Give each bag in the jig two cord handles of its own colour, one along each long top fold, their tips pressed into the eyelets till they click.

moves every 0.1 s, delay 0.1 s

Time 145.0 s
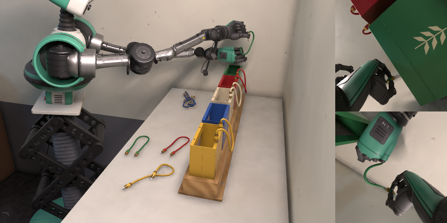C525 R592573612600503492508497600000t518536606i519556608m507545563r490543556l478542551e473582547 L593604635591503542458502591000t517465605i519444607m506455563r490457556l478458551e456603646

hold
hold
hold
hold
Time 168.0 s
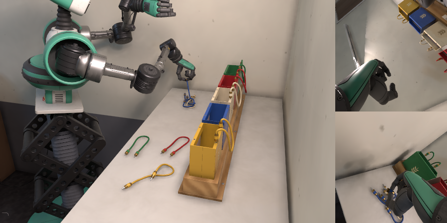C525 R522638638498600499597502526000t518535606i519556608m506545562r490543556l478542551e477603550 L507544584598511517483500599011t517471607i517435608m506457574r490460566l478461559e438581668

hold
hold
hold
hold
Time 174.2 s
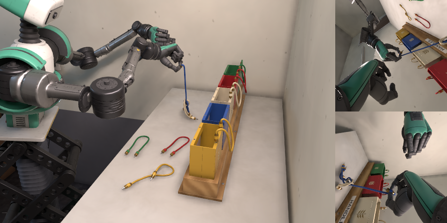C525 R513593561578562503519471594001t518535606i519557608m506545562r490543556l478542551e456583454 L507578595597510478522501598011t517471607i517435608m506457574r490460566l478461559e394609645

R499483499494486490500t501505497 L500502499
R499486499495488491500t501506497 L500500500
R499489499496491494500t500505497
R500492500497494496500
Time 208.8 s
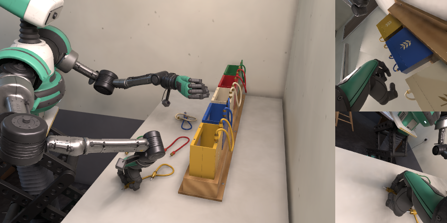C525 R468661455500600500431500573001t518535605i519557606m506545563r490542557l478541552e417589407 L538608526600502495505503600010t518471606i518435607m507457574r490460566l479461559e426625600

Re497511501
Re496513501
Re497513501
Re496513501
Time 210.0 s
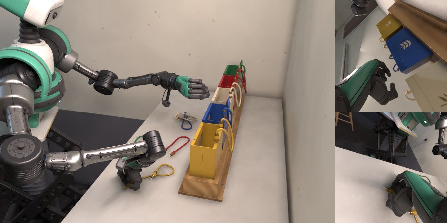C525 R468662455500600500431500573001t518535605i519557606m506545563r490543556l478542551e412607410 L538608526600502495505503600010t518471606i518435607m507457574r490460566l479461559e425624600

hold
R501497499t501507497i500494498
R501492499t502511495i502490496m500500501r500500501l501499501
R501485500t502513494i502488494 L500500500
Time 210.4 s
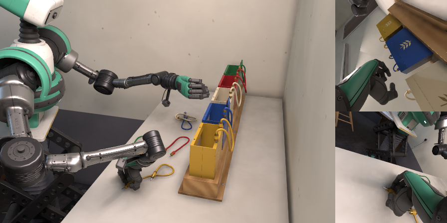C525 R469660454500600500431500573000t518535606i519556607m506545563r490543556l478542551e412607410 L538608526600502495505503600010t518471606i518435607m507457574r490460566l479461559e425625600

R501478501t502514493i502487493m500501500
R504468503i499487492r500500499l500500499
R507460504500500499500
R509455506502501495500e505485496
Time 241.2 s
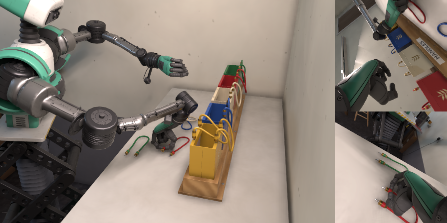C525 R496657507511599494415513552000t518536606i520557608m506544564r490541557l479540552e450604449 L521601568599511504496500600011t517471607i518435608m506457574r490460566l479461560e410574644

R503462505507502493500m500501499r500501499
R506456508510502490500
R508453510512502489500
R509452512513502488500r500501499l500501499e498488487
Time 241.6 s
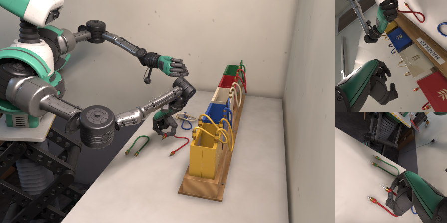C525 R498641510522597505418516555000t519536606i519556608m506545563r490542557l478541551e449600443 L521601568599511504496500600011t517471607i518435608m506457574r490460566l479461560e410574644

R510453514513502488500e498488489
R511454515513502487500
R511454515513502487500
R512455515513502488500
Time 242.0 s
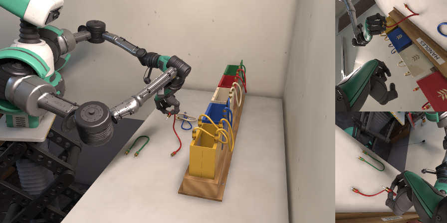C525 R503620516540589522423519561000t519536606i519556608m506545563r490542556l478542551e449596440 L521601568599511504496500600011t517471607i518435608m506457574r490460566l479461560e410574644

R513455516513502488500
R513455517513502487500
R513456517513502487500 L499500499500501500500
R513456517513502487500e503492502 L497499496500504500500
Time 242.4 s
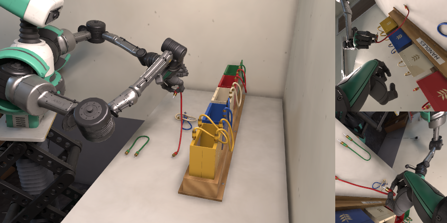C525 R510599525557573537429521568000t519536606i519556608m506545563r490542556l478542551e450594441 L520601568599511503496500600011t517471607i518435608m506457574r490460566l479461560e410575644

R513456518513503487500e503492503 L494499492500508500500
R513457518513503487500e504493506 L491499487500513500500
R513457517513502488500 L489498484500516500500
R513458517513502488500 L489499483500518500500
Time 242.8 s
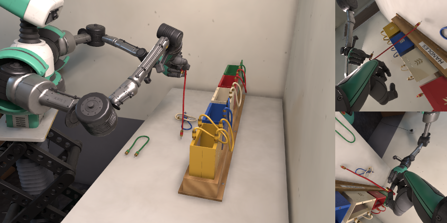C525 R515582531569557545435520573000t519536606i519556608m506545563r490542556l478542551e452590444 L518601563599511490510500600011t517471607i518435608m506457574r490460566l479461560e408586645

R513457517513502487500 L491498480500519499500
R513456517513502487500 L496497479500520499500
R512456516512502487500 L501496478500520499500e517529479
R510461513511502489500 L505497481499517499500e519523477
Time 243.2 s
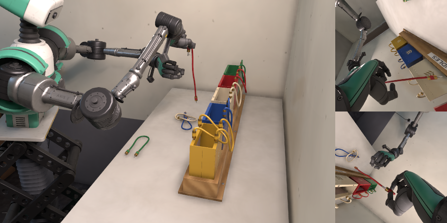C525 R521563539578535552440517579000t519536606i519556608m506545563r490542556l478542551e454588449 L515600554592511464537500593011t517471607i518435608m506457574r490460566l479461560e411601639

R507468509509502491500 L507499486499513500500e518517478
R504476505507501493500 L507498491500509500500e514510483
R501484502505501495500 L506500495500506500500e510507487
R500491501 Le506504493
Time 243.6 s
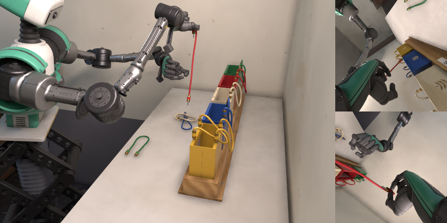C525 R524550542582519553444514582000t519536606i519556608m506545563r490542556l478542551e455587452 L517600549585511448552500585011t517471607i518435608m506457574r490460566l479461560e418606631

L501499499500501500500
hold
hold
R499500500
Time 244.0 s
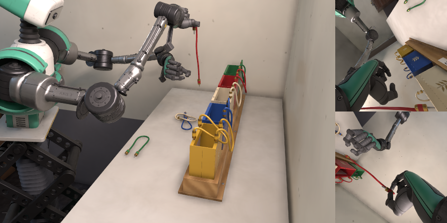C525 R524549542583518553445513582000t519536606i519556608m506545563r490542556l478542551e455587452 L518600548584510446554500584011t517471607i518435608m506457574r490460566l479461560e418607631

hold
hold
hold
Rt501513494i503486490r500501500
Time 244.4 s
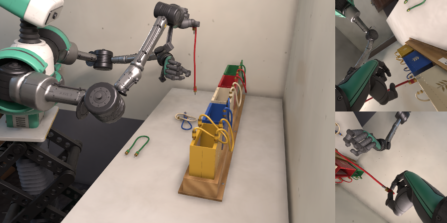C525 R524549542583518553445513582000t519536606i519556608m506545563r490542556l478542551e455587452 L518600548584510446554500584011t517471607i518435608m506457574r490460566l479461560e418607631

hold
hold
hold
hold
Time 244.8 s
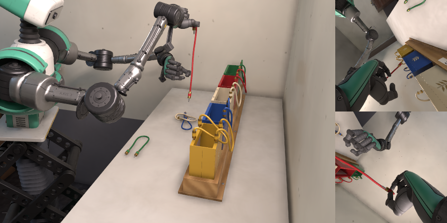C525 R524549542583518553445513582000t519536606i519556608m506545563r490543556l478542550e455587452 L518600548584510447554500584011t517471607i518435608m506457574r490460566l479461560e418607631

hold
hold
hold
hold
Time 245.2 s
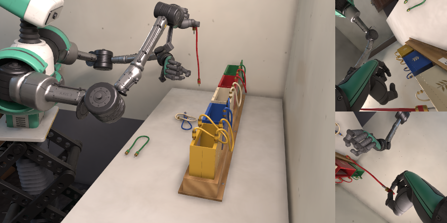C525 R524549542583518553445513582000t519536606i519556608m506545563r490543556l478542550e455587452 L518600548584510447554500584011t517471607i518435608m506457574r490460566l479461560e418607631

hold
hold
hold
hold
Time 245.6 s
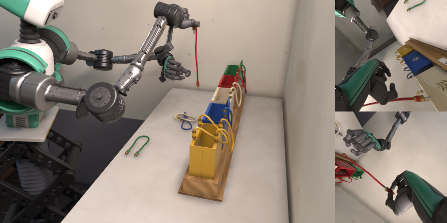C525 R524549542583518553445513582000t519536606i519556608m506545563r490543556l478542550e455587452 L518600548584510447554500584011t517471607i518435608m506457574r490460566l479461560e418607631

hold
hold
hold
hold
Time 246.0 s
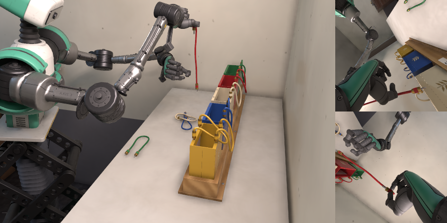C525 R524549542583518553445513582000t519536606i519556608m506545563r490543556l478542550e455587452 L518600548584510447554500584011t517471607i518435608m506457574r490460566l479461560e418607631

hold
hold
hold
hold
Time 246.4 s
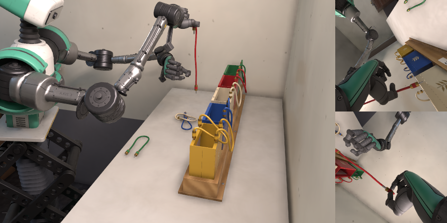C525 R524549542583518553445513582000t519536606i519556608m506545563r490543556l478542550e455587452 L518600548584510447554500584011t517471607i518435608m506457574r490460566l479461560e418607631

hold
hold
hold
hold
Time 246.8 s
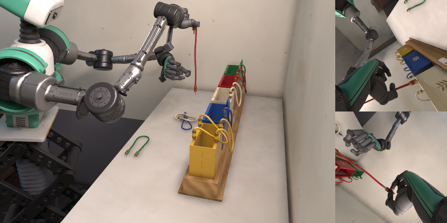C525 R524549542583518553445513582000t519536606i519556608m506545563r490543556l478542550e455587452 L518600548584510447554500584011t517471607i518435608m506457574r490460566l479461560e418607631

hold
hold
hold
hold
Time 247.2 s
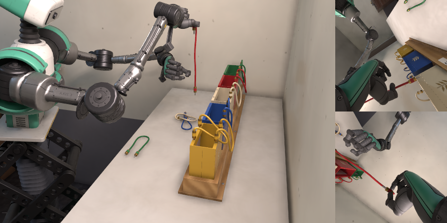C525 R524549542583518553445513582000t519536606i519556608m506545563r490543556l478542550e455587452 L518600548584510447554500584011t517471607i518435608m506457574r490460566l479461560e418607631

hold
hold
hold
Rt500512494
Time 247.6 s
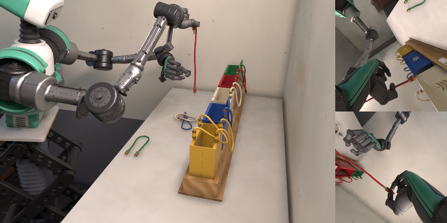C525 R524549542583518553445513582000t519536606i519556608m506545563r490543556l478542550e455587452 L518600548584510447554500584011t517471607i518435608m506457574r490460566l479461560e418607631

hold
hold
hold
hold
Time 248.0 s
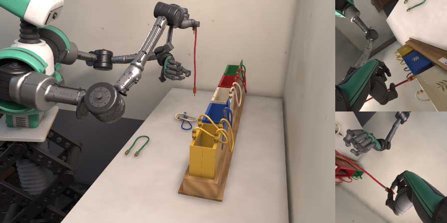C525 R524549542583518553445513582000t518536606i519556608m506545563r490543556l478542550e455587452 L518600548584510447554500584011t517471607i518435608m506457574r490460566l479461560e418607631

hold
hold
hold
hold
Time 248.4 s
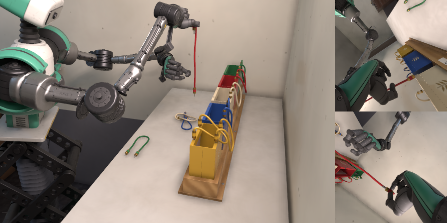C525 R524549542583518553445513582000t518536606i519556608m506545563r490543556l478542550e455587452 L518600548584510447554500584011t517471607i518435608m506457574r490460566l479461560e418607631

hold
hold
L504508499499500498500
L509518498498500497500
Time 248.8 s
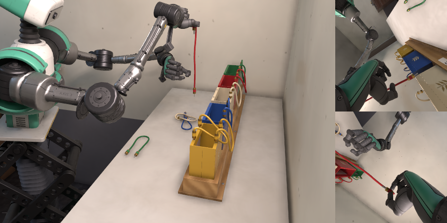C525 R524549542583518553445513582000t518536606i519556608m506545563r490543556l478542550e455587452 L518601548584509446554500584011t517471607i518435608m506457574r490460566l479461560e418608630

L514524496497500496500e503527477
L516524495496500496500e504530471
L515521493497500497500e505521475
L512514493e506508483
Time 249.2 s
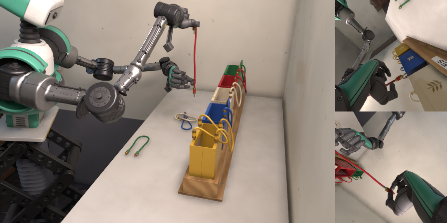C525 R524549542583518553445513582000t518536606i519556608m506545563r490543556l478542550e455587452 L525611546584503446554501584011t517471607i518435608m506457574r490460566l479461560e420618620

L509507495
L506503497
Rt500512495i503485489
hold
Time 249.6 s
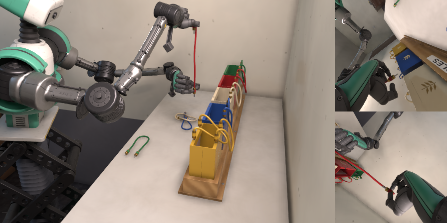C525 R524549542583518553445513582000t518536606i519556608m506545563r490543556l478542550e455587452 L527613545584502446554501584011t517471607i518435608m506457574r490460566l479461560e422618617

hold
hold
L500499499
hold
